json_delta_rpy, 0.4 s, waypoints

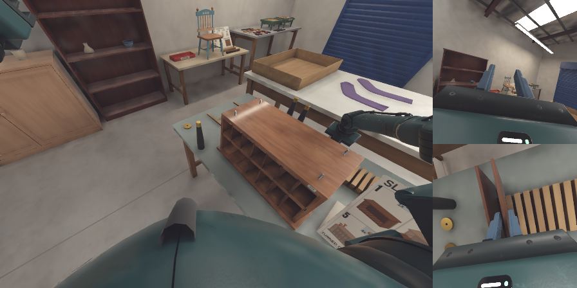R 492 -682 117, 22 -36 -91, -90 -44 -5, 16. L 521 260 667, 89 -9 45, -10 -100 0, 42. Base. Head -11 47. Camera 107 -15 648, 67 -13 -73, -18 -98 0

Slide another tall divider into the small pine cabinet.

{"right": {"position": {"x": 0.5, "y": 0.1, "z": -6.1}}, "left": {"position": {"x": 0.0, "y": 0.0, "z": 0.1}}, "base": {"forward": -0.2, "left": -0.1, "turn_left": 0.0}}
